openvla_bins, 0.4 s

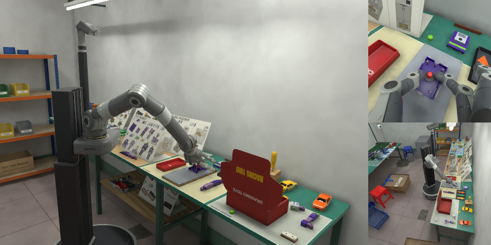R 86 271 1802, 25 55 80, 94 7 -34, 24, tips 0 -24 176, 30 109 169, 0 23 178, -30 122 160. Base. Camera 1558, 3 -97 -24

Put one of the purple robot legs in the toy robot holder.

129 112 124 128 128 128 41 128 128 128 128 135 123 128 128 128 128 129 127 128 128 128
